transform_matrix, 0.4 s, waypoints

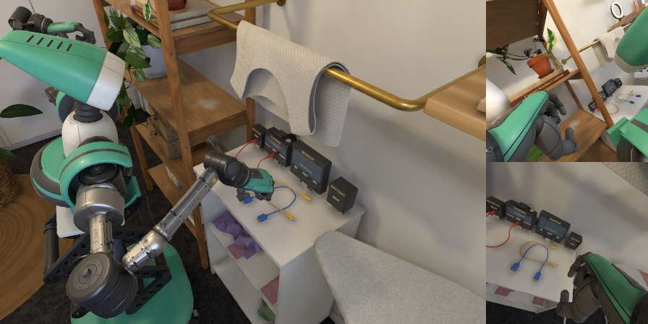R 432 -343 203, 0 15 -99, 100 0 0, 15, tips 17 25 106, 17 68 108, 7 43 74, -10 40 66, -21 39 59. L 123 315 437, 45 -30 -84, -84 17 -51, 15, tips 18 -26 106, 17 -68 108, 6 -44 74, -10 -40 66, -22 -39 60. Base. Camera 149 -909 868, 31 70 -65, 91 -42 -2
right matrix: 0.004 1.000 0.001 0.432 0.989 -0.004 0.147 -0.343 0.147 0.000 -0.989 0.203; gripper: 0.015; thumb: 0.017 0.025 0.106; index: 0.017 0.068 0.108; middle: 0.007 0.043 0.074; ring: -0.010 0.040 0.066; little: -0.021 0.039 0.059
left matrix: -0.296 -0.845 0.445 0.123 -0.938 0.171 -0.300 0.315 0.178 -0.507 -0.843 0.437; gripper: 0.015; thumb: 0.018 -0.026 0.106; index: 0.017 -0.068 0.108; middle: 0.006 -0.044 0.074; ring: -0.010 -0.040 0.066; little: -0.022 -0.039 0.060
base: 0.000 0.000 0.000

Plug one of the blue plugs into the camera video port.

right matrix: 0.004 1.000 0.000 0.432 0.989 -0.004 0.147 -0.343 0.147 0.000 -0.989 0.203; middle: 0.007 0.044 0.074; ring: -0.010 0.040 0.065; little: -0.021 0.039 0.060
left matrix: -0.296 -0.845 0.445 0.123 -0.938 0.171 -0.300 0.315 0.178 -0.507 -0.844 0.437; gripper: 0.016; little: -0.021 -0.039 0.059
base: -0.001 -0.018 0.012
